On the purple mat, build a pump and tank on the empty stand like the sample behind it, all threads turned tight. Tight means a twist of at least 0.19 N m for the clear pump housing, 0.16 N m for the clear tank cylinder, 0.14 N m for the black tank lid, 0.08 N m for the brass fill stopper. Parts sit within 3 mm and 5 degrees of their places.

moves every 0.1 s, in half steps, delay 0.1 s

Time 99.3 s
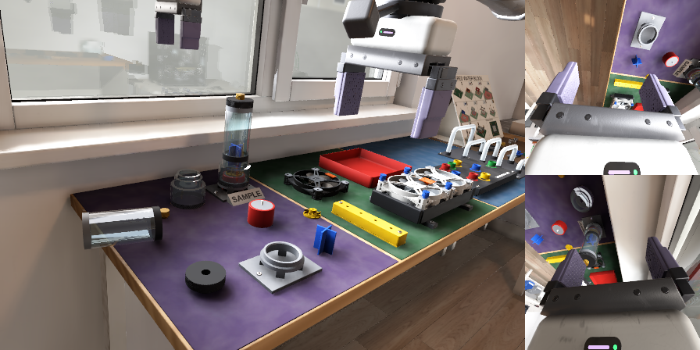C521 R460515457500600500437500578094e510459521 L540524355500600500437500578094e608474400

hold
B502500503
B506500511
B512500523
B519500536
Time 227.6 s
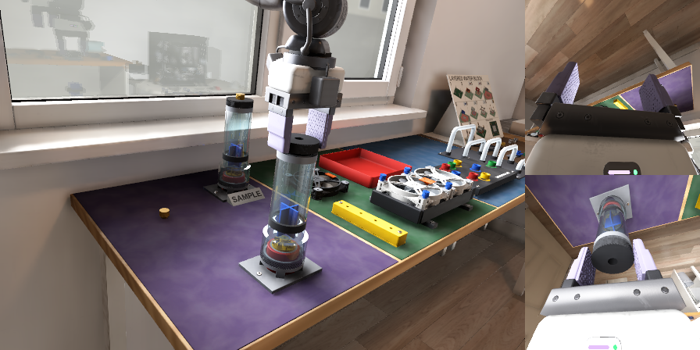C521 R520540380500600500593500538058e451463411 L593524296500600500401500511094e610474376

R499500498498614501500
R499500498498612501500
R498500499500612500500e529524561
R498500499501612502500
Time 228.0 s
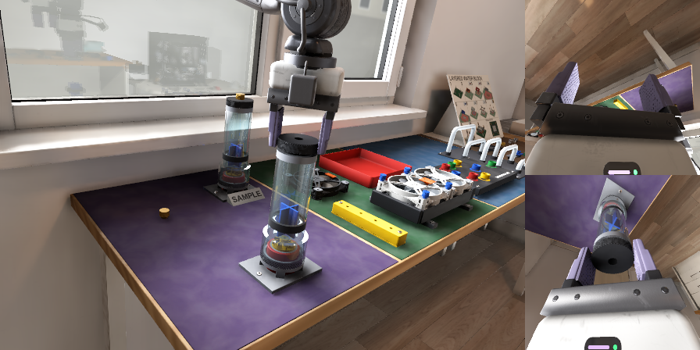C521 R520540380500600500591499458058e456467423 L594524296500600500401500511094e610474376

R498500499501612502500
R496500499501612502500
R496500499501614502500
R496500499501614502500e557520563
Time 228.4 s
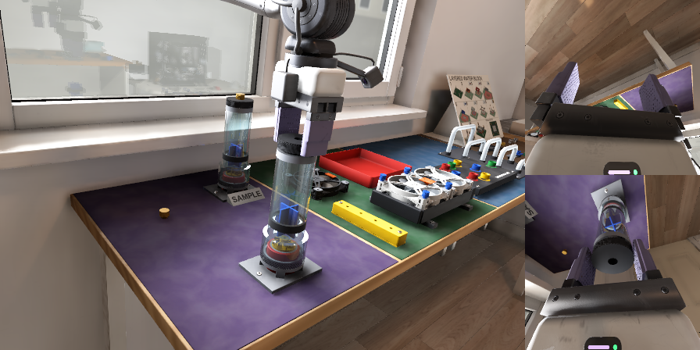C521 R520540379500600500531500405058e465472436 L594524296500600500401500511094e610474376

R496500501500612500500
R494500502500612500500
R494500502502612499500
R495500504502612501500
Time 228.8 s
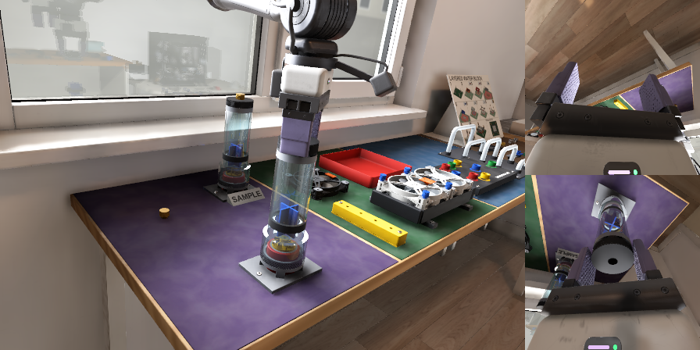C521 R520540379501600499451500413058e479476448 L594524296500600500401500511094e610474376

R495500504502612501500e596512548
R497500505502612501500
R497500505502612499500
R497500505502612499500
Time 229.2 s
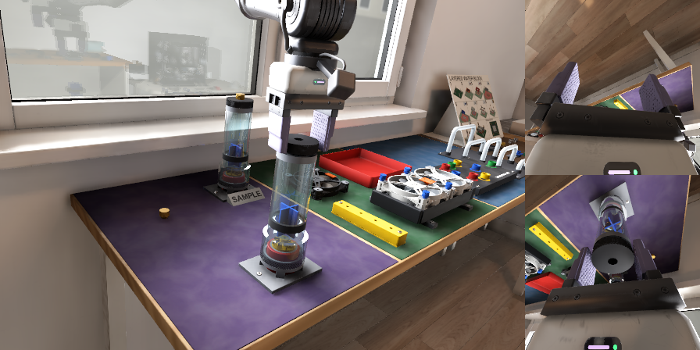C521 R520540379500600500403500477058e500477457 L594524296500600500401500511094e610474376

R499500504502612499500
R499500504502612499500
R499500504500608500500
R502500506500576500500
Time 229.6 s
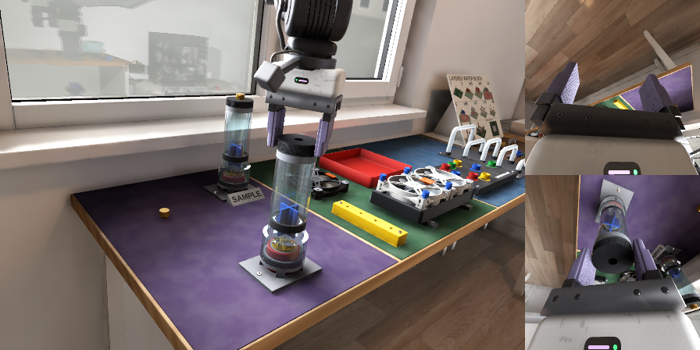C521 R519540379500600500416500555058e523476459 L594524296500600500401500511094e610474376

R502500506500532500500
hold
hold
R499500502500500500500
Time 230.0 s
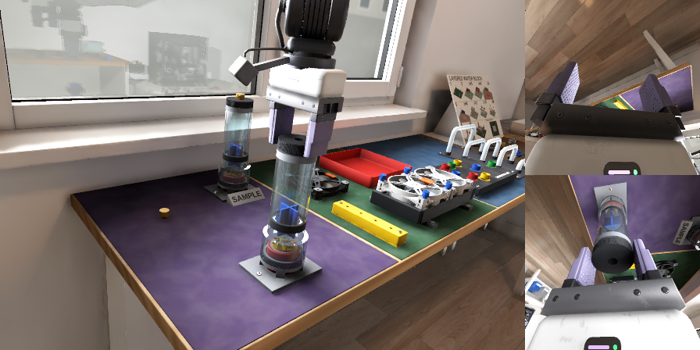C521 R519540379500600500432500574058e527475458 L593524296500600500401500511094e610474376

hold
hold
hold
R501500504500498500512
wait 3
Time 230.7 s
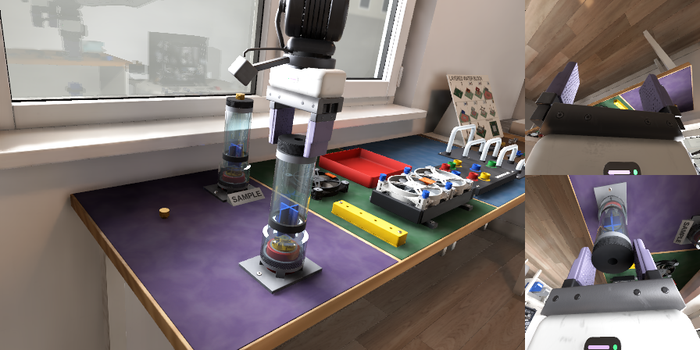C521 R519540379500600500433500574058e528475458 L594524296500600500401500511094e610474376

hold
hold
R503498495499486498500
R501498498499444498500
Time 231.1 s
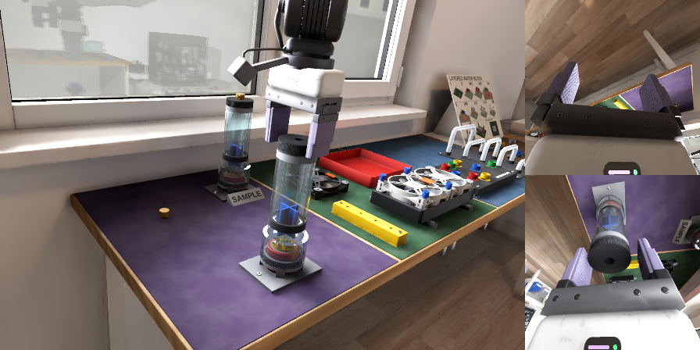C521 R519540380500600500432500573070e527475459 L593524296500600500401500511094e610474376

R500498500500402500500
R500500500500382500500
R501500498500378500500
R502500499500378500500
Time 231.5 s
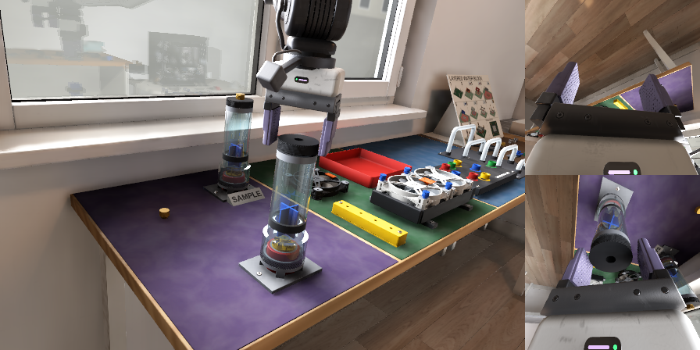C521 R519540380500600500401500513070e504477458 L593524296500600500401500511094e610474376

R500500500500380500500
R500500500499380498500
R499500498501378498500
R499500498502380499500
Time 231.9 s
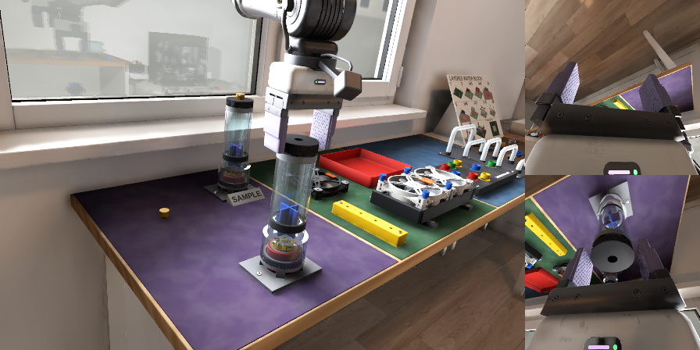C521 R520540380500600500427500431070e481476449 L593524296500600500401500511094e610474376

R501500498500380500500
R502500499499380498500
R500498500499380498500
R500498500500380500500e444478439
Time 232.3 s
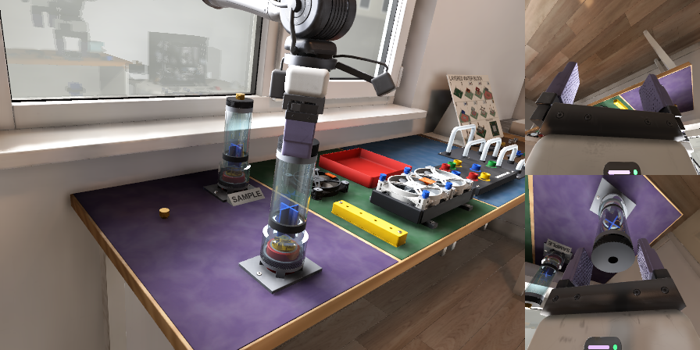C521 R520540380500600500507500400070e464472436 L593524296500600500401500511094e610474376

R500500500500380500500
R502500499502378499500
R499500498502380499500
R499500498500380500500
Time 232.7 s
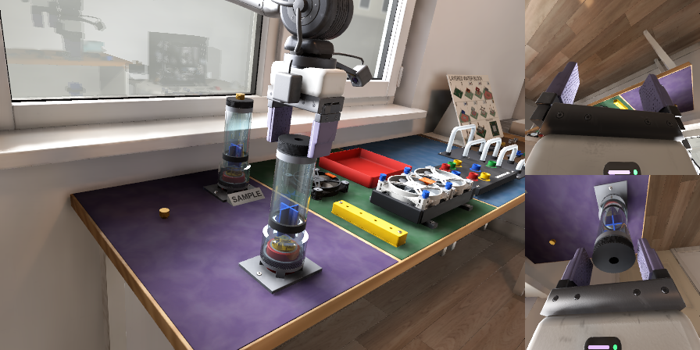C521 R520540380500600500582500443070e455467422 L593524296500600500401500511094e610474376

R500500500500380500500e475476445
R501500502500378500500
R502500499501380498500
R500500500502380499500
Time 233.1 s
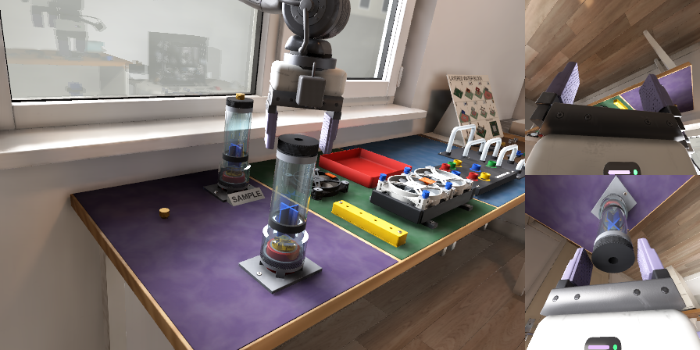C521 R520540380500600499596501527070e451462409 L593524296500600500401500511094e610474376

R499498498500390500484
R500500500500432500500
R500500500
hold
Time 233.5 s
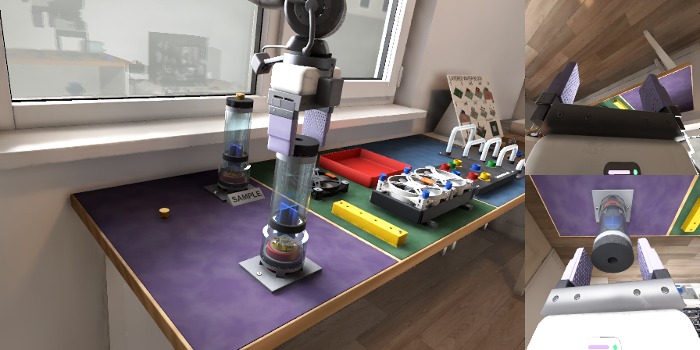C521 R519540379500600500562500578070e449459402 L593524296500600500401500511094e610474376

hold
R500500500500500500500
R500500500500510500500
R500500500500550500500e505514532
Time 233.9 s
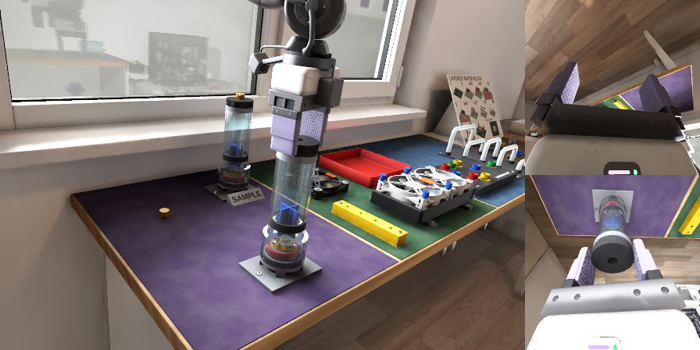C521 R520540379500600500563500578058e449459402 L593524296500600500401500511094e610474376

R500500500500590500494
R500500500500610500500
R500500500500612500500
R500500500500612500500
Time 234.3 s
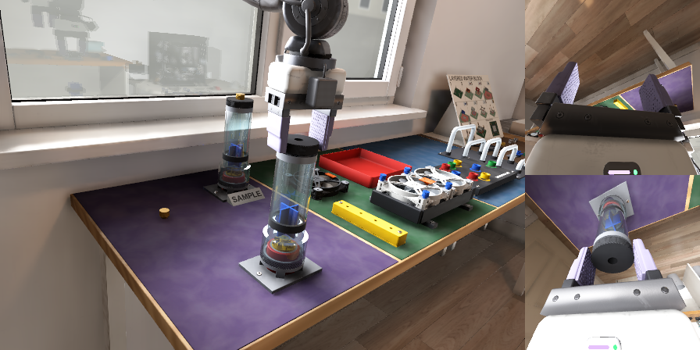C521 R520540380500600500597500525058e452463413 L593524296500600500401500511094e610474376

R500500500500614500500
R500500500500614500500e527524561
R498500501500612500500
R498500501500612500500
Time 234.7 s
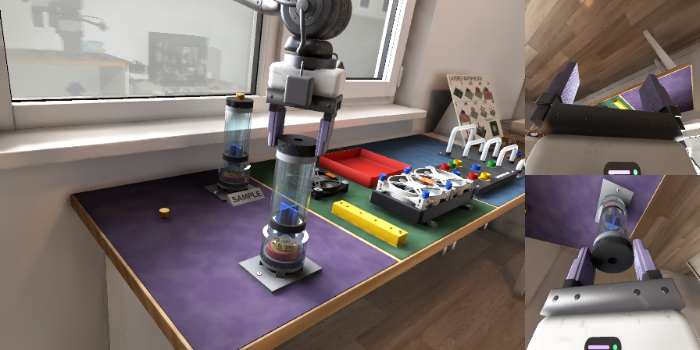C521 R520540380500600500584500446058e457468425 L593524296500600500401500511094e610474376

R498500501500612500500
R498500501500612500500e546522562
R498500501500612500500
R496500501500612500500
